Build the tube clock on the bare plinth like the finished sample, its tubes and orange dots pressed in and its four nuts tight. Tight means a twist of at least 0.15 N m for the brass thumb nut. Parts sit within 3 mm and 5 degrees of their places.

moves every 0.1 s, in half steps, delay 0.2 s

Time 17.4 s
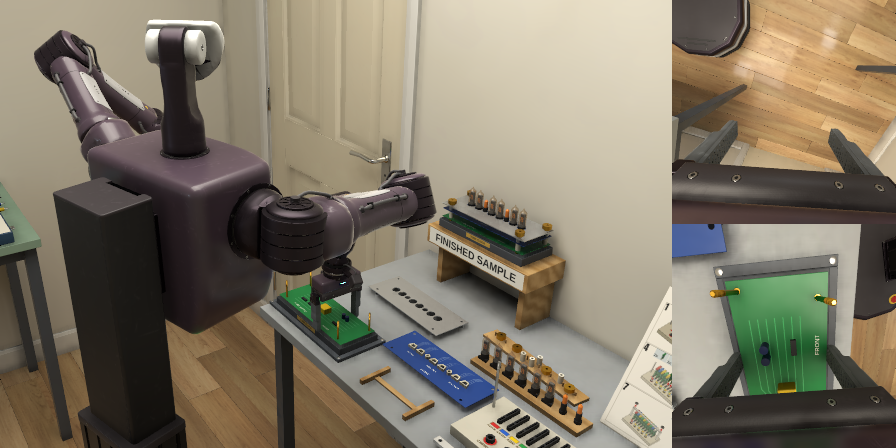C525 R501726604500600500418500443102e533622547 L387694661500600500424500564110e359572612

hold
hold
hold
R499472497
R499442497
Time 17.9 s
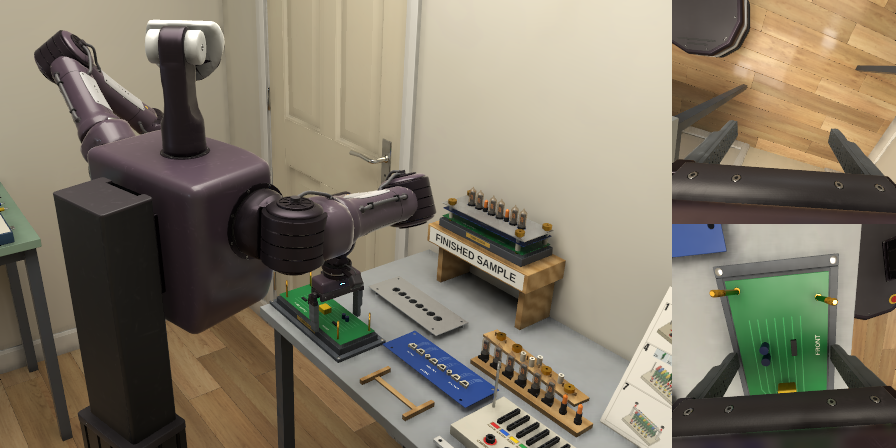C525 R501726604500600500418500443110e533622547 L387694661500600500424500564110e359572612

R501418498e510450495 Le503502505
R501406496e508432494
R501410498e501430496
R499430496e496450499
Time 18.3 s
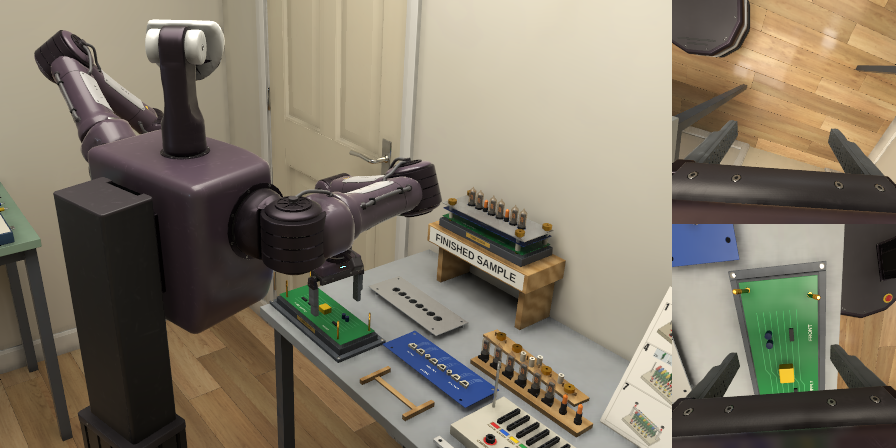C525 R501713604500600500418500443110e535616545 L387694661500600500424500564110e359572612

R499462497
hold
R503498499
R501498496
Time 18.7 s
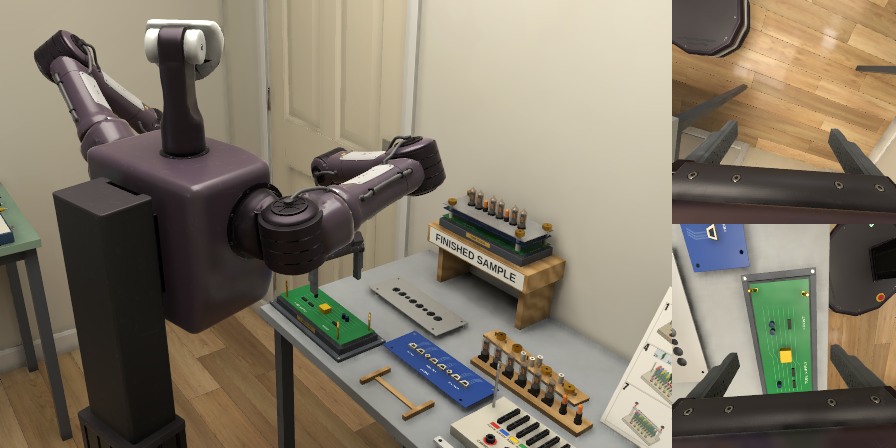C525 R501700604500600500418500443110e536605544 L387694661500600500424500564110e359572612

hold
B507505500
B518514501
B529522503
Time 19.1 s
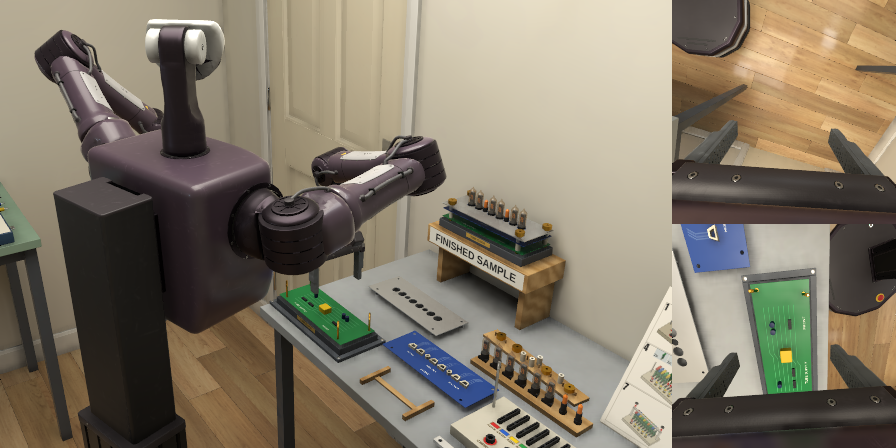C525 R501700604500600500418500443110e536605544 L387694661500600500424500564110e359572612

B535527503
B536528503
B532525503
B523518502
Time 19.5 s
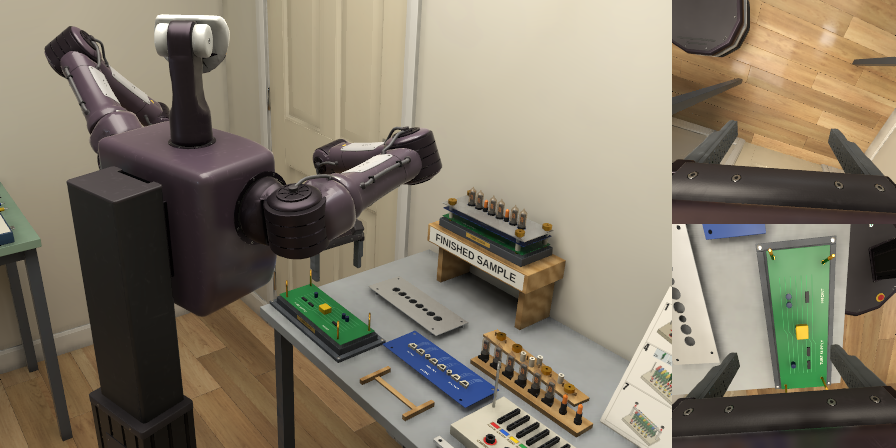C525 R501701622500600500418500443110e536605559 L387694677500600500423500564110e359573626

B510508501
hold
hold
hold
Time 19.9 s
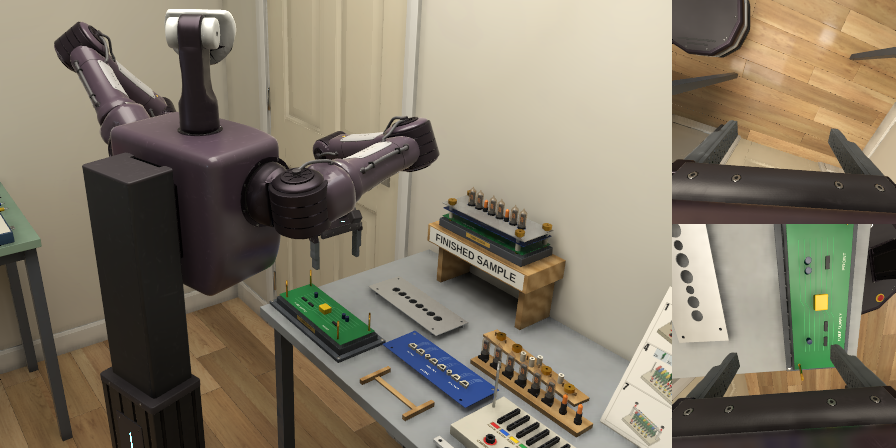C525 R501701633500600499419500442110e537605572 L386695688500600499423500563110e358572638

hold
hold
hold
hold
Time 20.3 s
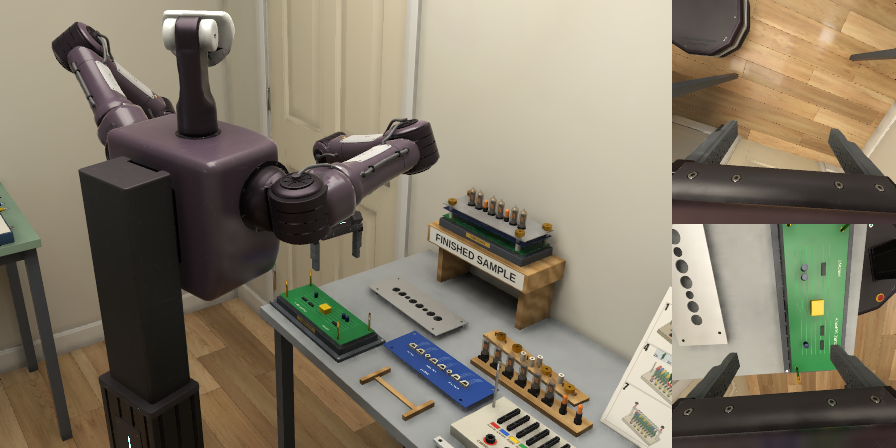C525 R501700631500600500418500442110e536605572 L386694686500600500423500563110e359572637

hold
hold
R530502480500500500495
R560506465500502500488
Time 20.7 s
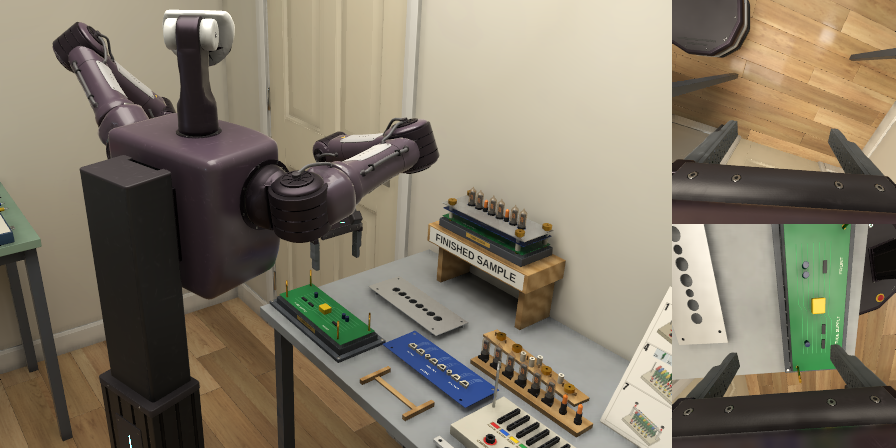C525 R501700631500600500418500442110e536605572 L386694687500600500423500563110e359572637

R581508453
R589508448500502500481
R589508448500504500500e538494443
R587508447500504500493
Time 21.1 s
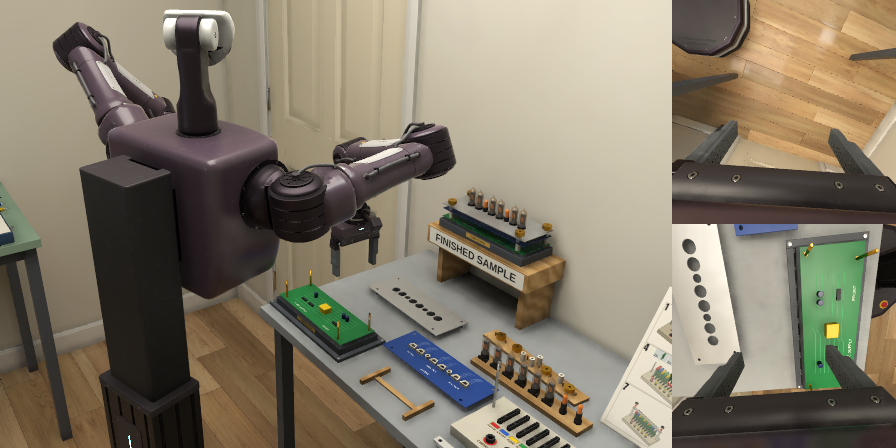C525 R515702624500600500418500443092e544605564 L386694687500600500423500563110e359572638

R585506448
R587508449500502500493
R589508448
R589508448500502500493e517496449
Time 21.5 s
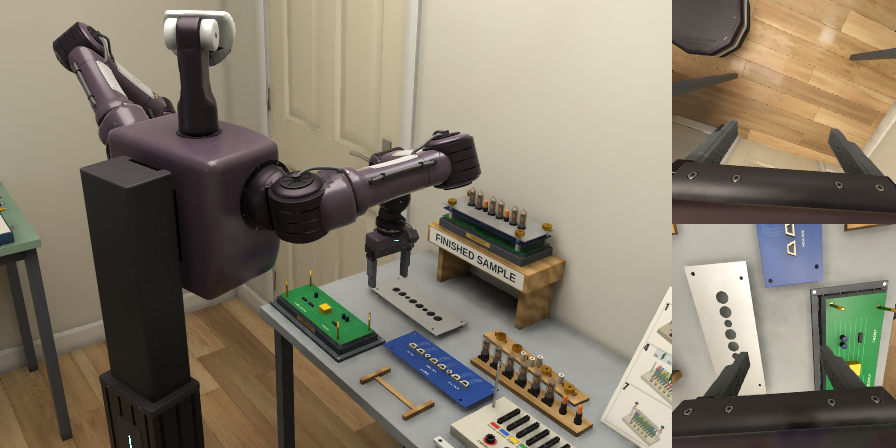C525 R534704613500600500417500445078e552604550 L386694687500600500423500563110e359572638

R589508448501504498500
R589508450501504498493
R587508449
R589508448500502500493
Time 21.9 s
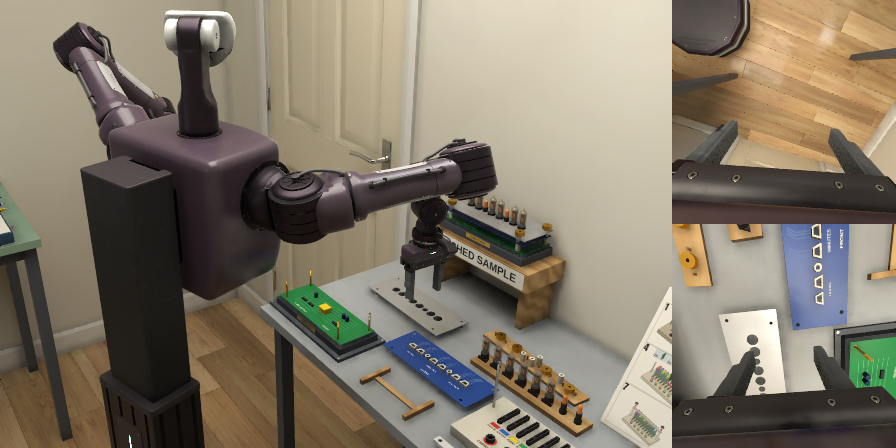C525 R554706602500600500415500447064e557604537 L386694687500600500423500563110e359572637

R589508448500504500500e505504472
R587508447500504500493
R589508450e505518474
R587510447500502500492
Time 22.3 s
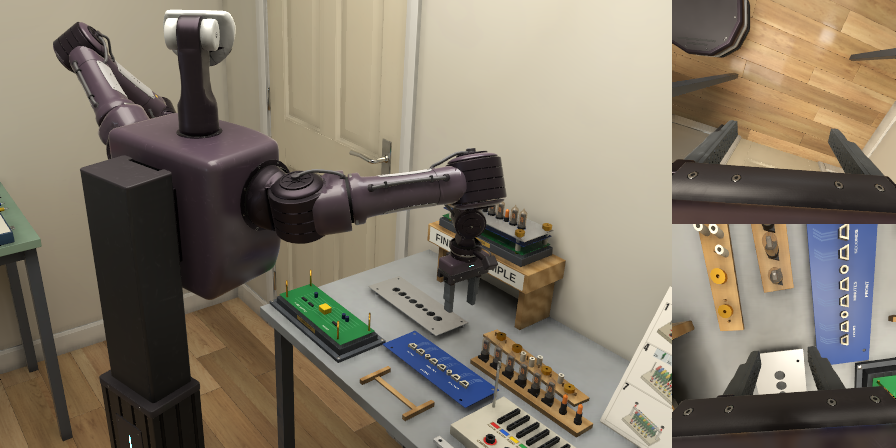C525 R574708592500600500414500449050e559605527 L386694687500600500423500563110e359572638

R587508447
R587510449501504498492
R579524453
R568538460501502498497
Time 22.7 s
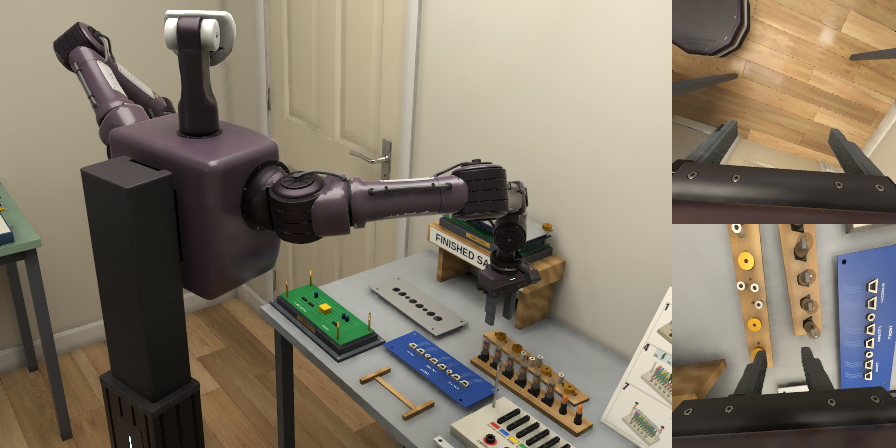C525 R594710581499600500414500450034e560608522 L387694687500600500423500563110e359572638

R539546477500502500500
R513548492
R499528497
R496506499
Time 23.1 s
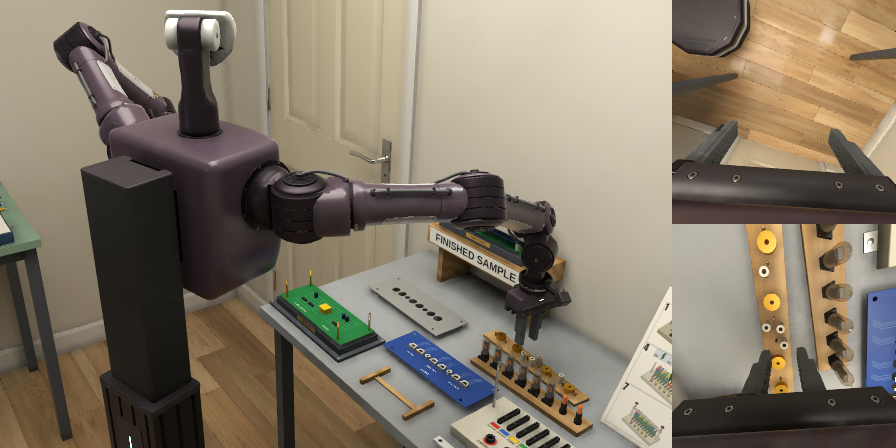C525 R606719574499600500413499452030e560614525 L387694687500600500423500563110e359572638

hold
R499498497
R499502497
R498512499
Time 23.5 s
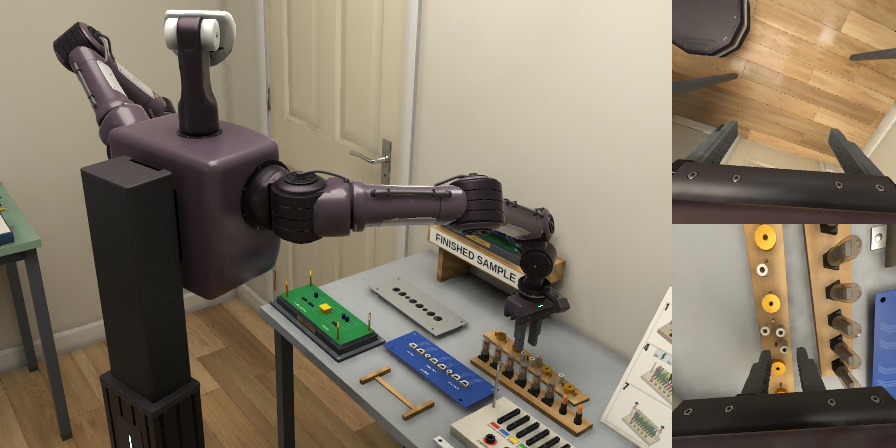C525 R606721574500600500413500452030e560616526 L386694687500600500423500563110e359572638

R496522501
R496528499
R499526497
R499516497
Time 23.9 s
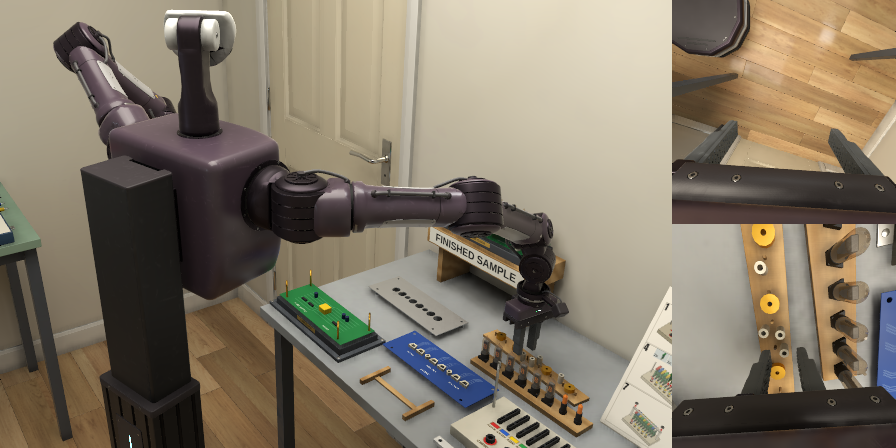C525 R606725574500600500413500452030e560618527 L387694687500600500423500563110e359572638

hold
hold
R499498497501502498470
hold
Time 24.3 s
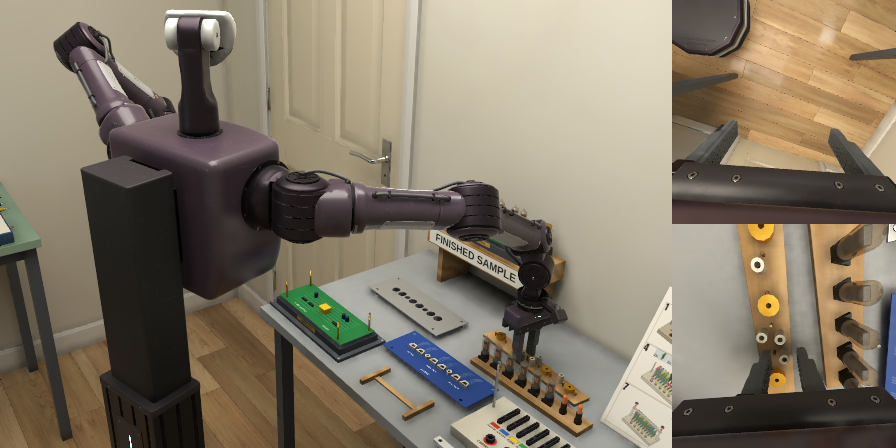C525 R606728574500600500413500452030e559620529 L387694687500600500423500563110e359572638

R499498497500500500500
hold
hold
hold
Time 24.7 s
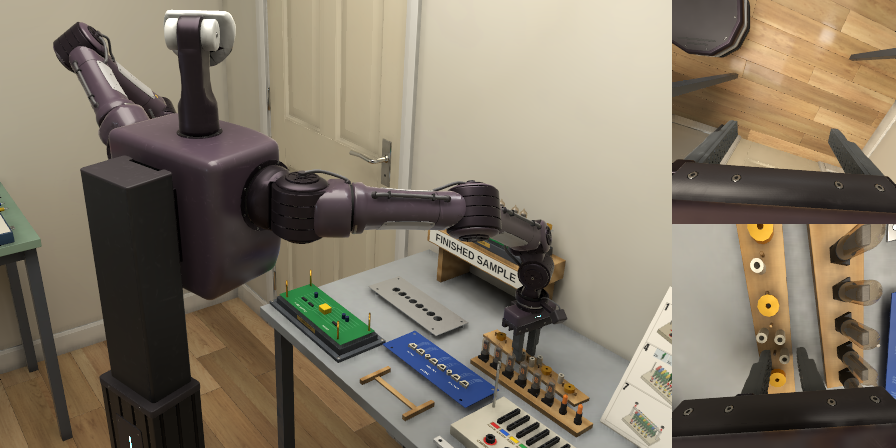C525 R606728574500600500412500452029e559620528 L387694687500600500423500563110e359572638

hold
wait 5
R496498499
hold
hold
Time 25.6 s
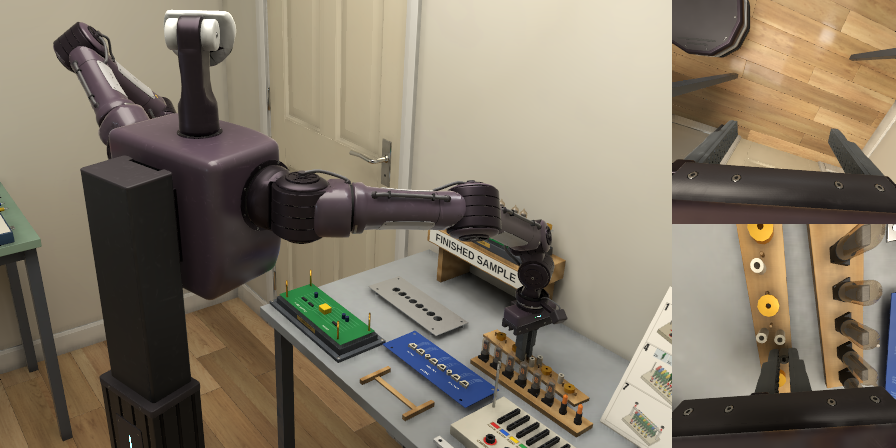C525 R606728574500600500412500452010e559620528 L387694687500600500423500563110e359572638

hold
R499484497
R496468501
R482458509
R465460518
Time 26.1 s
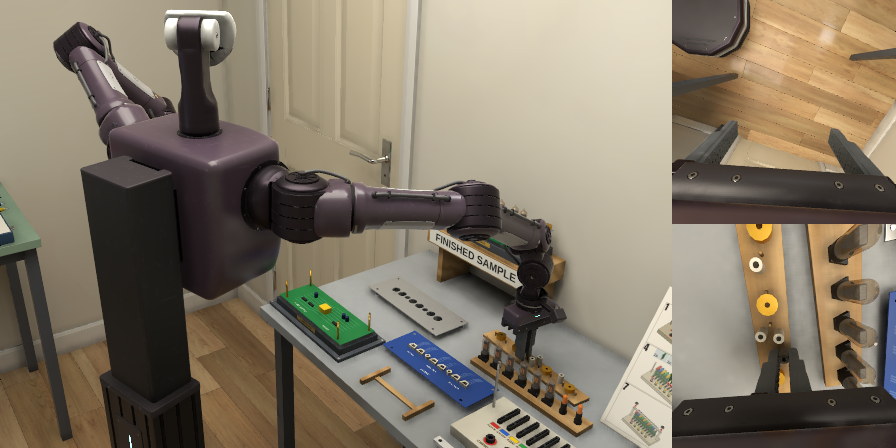C525 R606727574500600500412500452010e559619528 L387694687500600500423500563110e359572638

R443466531
R421476545
R411482550
R411486552
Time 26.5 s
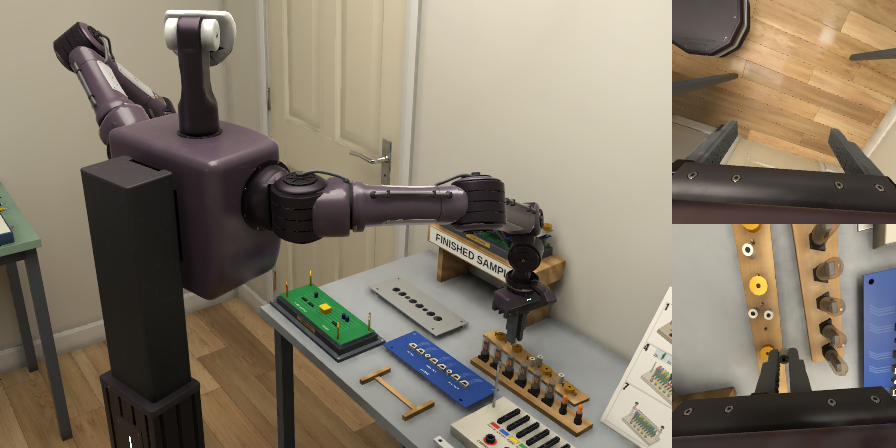C525 R598719579500600500412501452010e560614524 L387694687500600500423500563110e359572638

R413488551
R413488551
R411488550e495496539
R411488550e494494544
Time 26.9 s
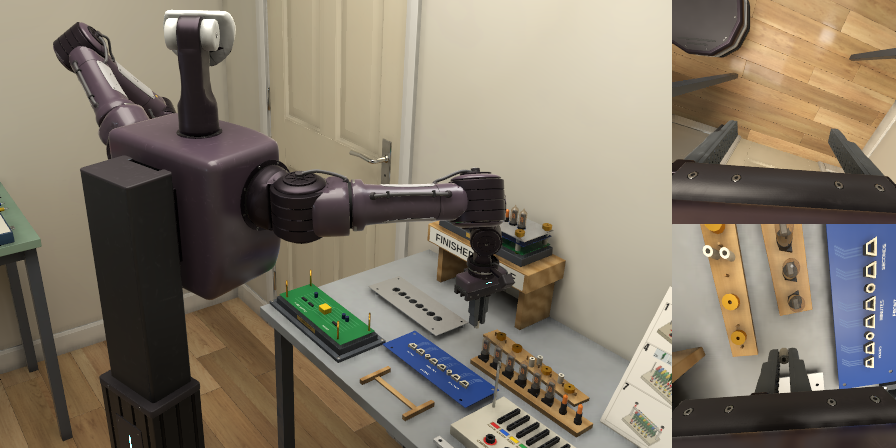C525 R579716590500600500412501452010e560613526 L386694687500600500423500563110e359572638

R413488551e492498548
R413488551e488502553
R412488548e485500556
R414488549
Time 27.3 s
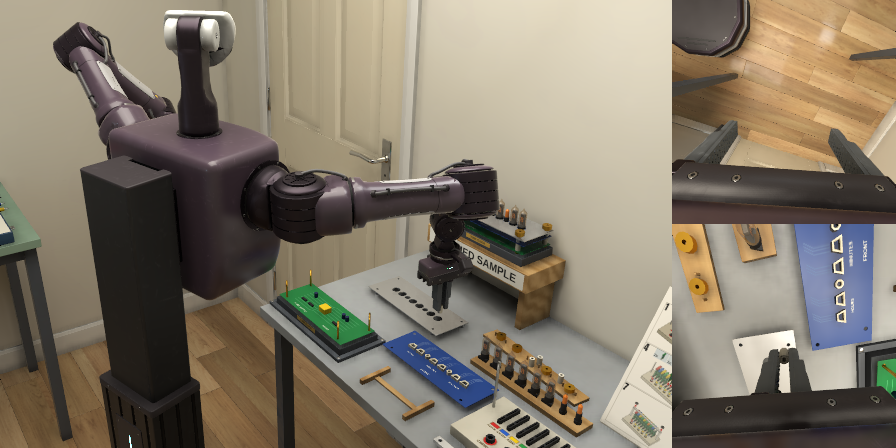C525 R560713602501600500412501452010e558612534 L386694687500600500423500563110e359572638

R413486551
R414488549
R412488548e467500567 Le503502503
R414488549e459484573
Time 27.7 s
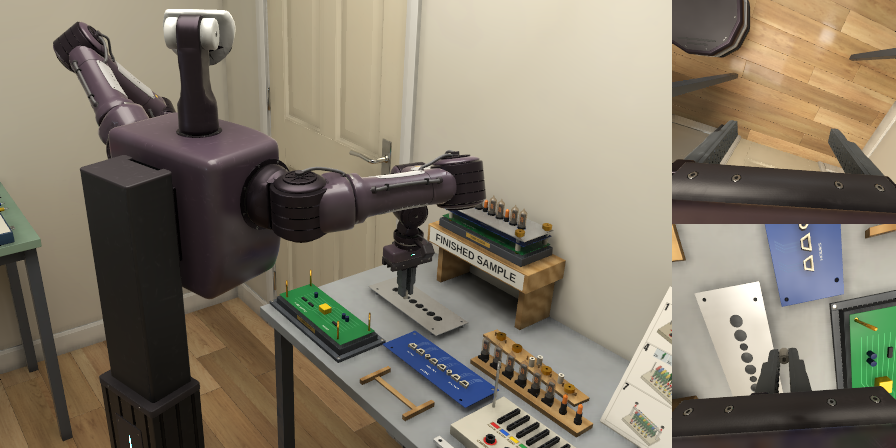C525 R540710613500600500412500452010e555613547 L386694687500600500423500563110e359572638

R413486551e455486571
R414486549e449492569
R414486549e440484571
R414488549e438486566
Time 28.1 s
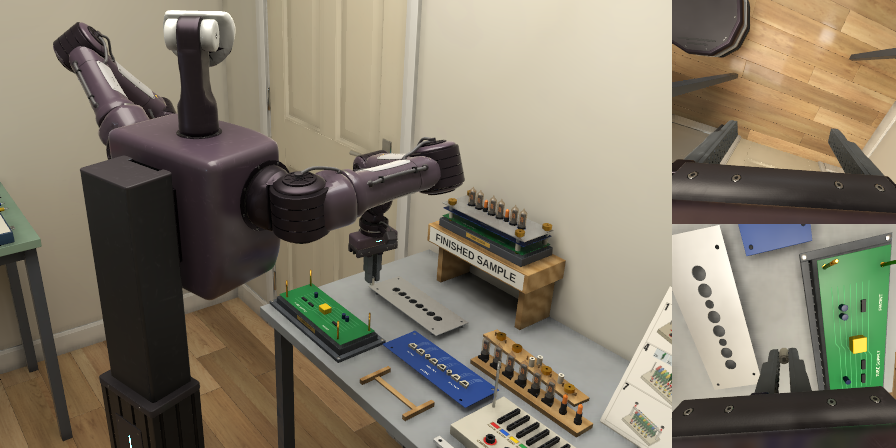C525 R520708625500600500412500452010e546611561 L386694687500600500423500563110e359572637

R414488549e435498561
R414488549e430504559
R414490549e418490557
R419498547e415494552
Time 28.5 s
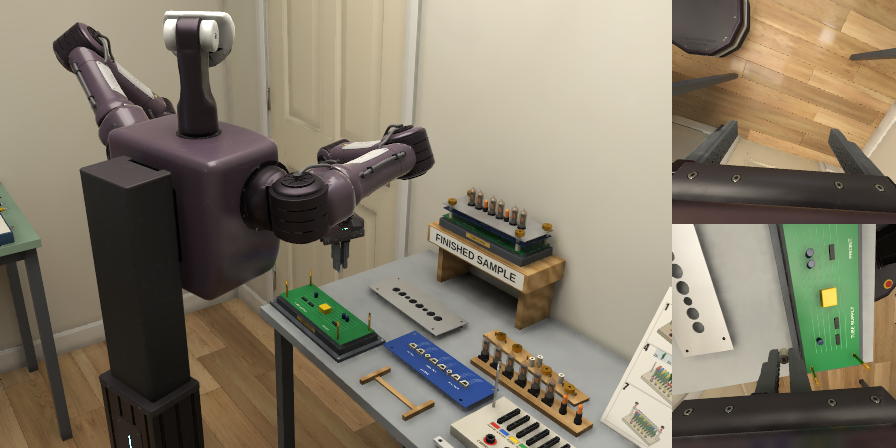C525 R501705637500600500412500452010e533609575 L386694687500600500423500563110e359572637

R445512532
R473528512
R494524500
hold
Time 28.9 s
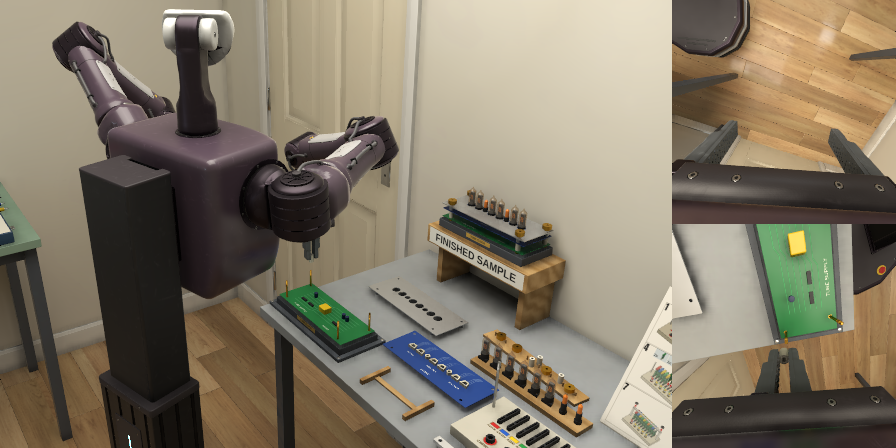C525 R484706647500600500412500452010e517608586 L386694687500600500423500563110e359572638

hold
R499498497
hold
R501498496
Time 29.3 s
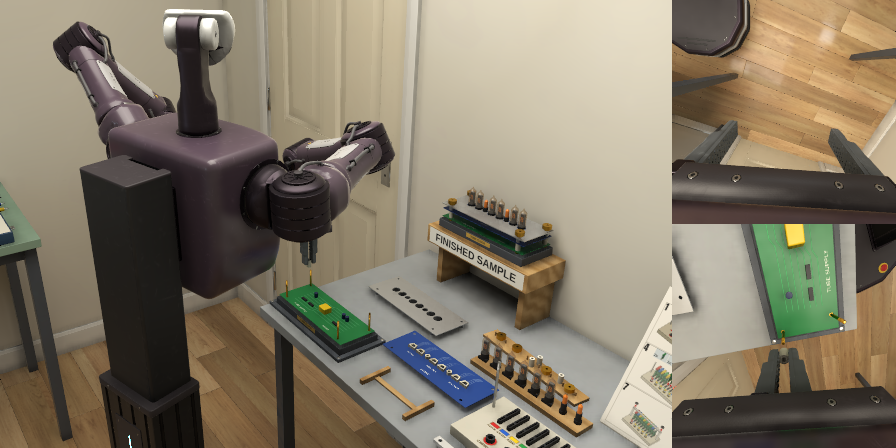C525 R483709647500600500412500452010e516610586 L387694687500600500423500563110e359572638

R505498491
R507498485
R505500485
R504502489
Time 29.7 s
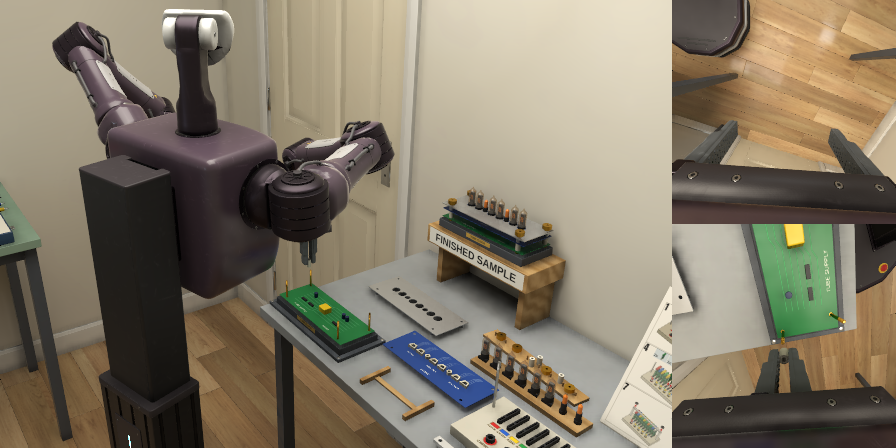C525 R483709647500600500412500452010e516610586 L386694687500600500423500563110e359572638

R502504494
R501506496
R499508496
R501508496
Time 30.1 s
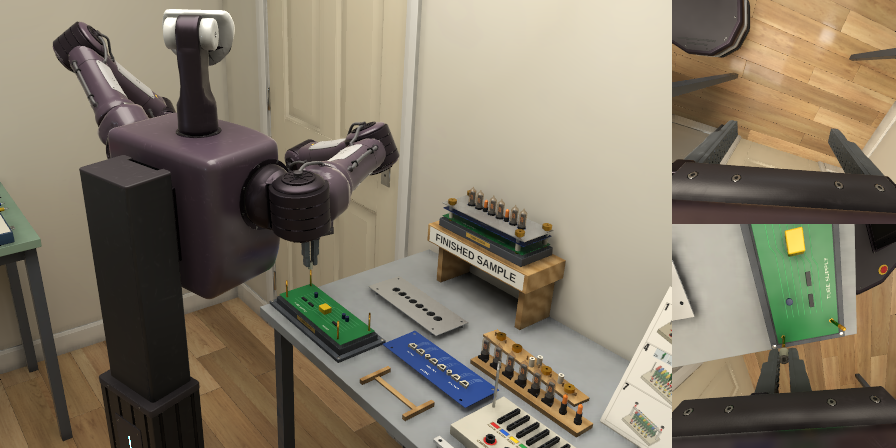C525 R484709645500600500412500452010e518611585 L386694687500600500423500563110e359572638

hold
hold
hold
hold
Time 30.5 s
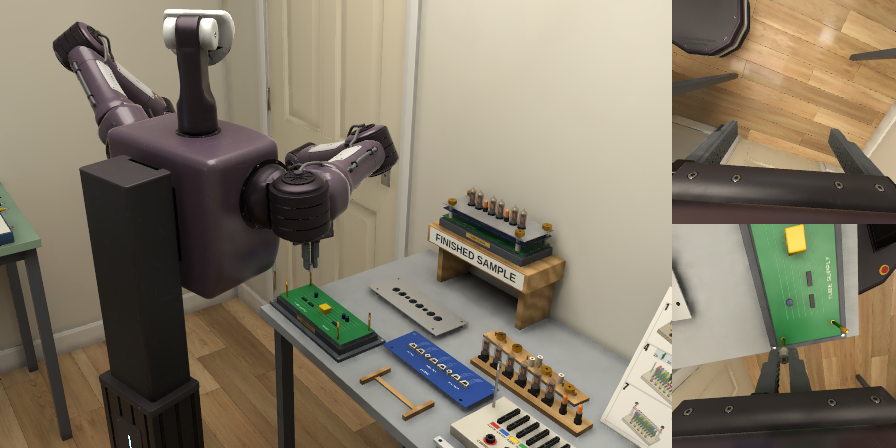C525 R484711645500600500412500452010e518612585 L386694687500600500423500563110e359572638

hold
R501498496
hold
R501498496
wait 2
R501514496
R501530496
R499538497
